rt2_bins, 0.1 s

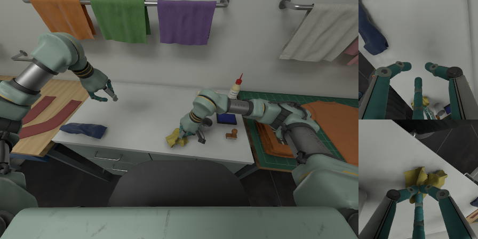R 407 -18 463, 3 32 -95, 11 94 32, 2, tips 0 -8 147, 9 5 147, -7 6 147. L 532 323 598, 25 -4 -97, 97 -1 25, 34, tips 0 25 147, 22 -12 146, -22 -12 147. Base. Head 0 52. Camera 101 1 974, 62 0 -79, 0 -100 0

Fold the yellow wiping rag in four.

0 129 131 129 125 128 128 235 128 128 128 128 128 128 128 128 128 128 128 128 128 128 128 193 128 128 128 128 128 128 128 128 128 128 128 128 128 128
